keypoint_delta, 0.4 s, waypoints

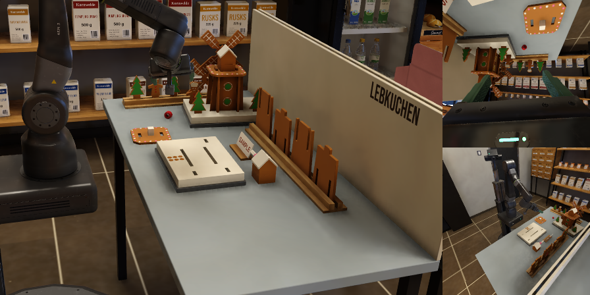R -120 542 1721, 3 61 79, -99 14 -8, 98. Base. Camera 775, 2 40 91, 100 -4 0

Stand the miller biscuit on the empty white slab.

R497497573450536493477530437 B500500500
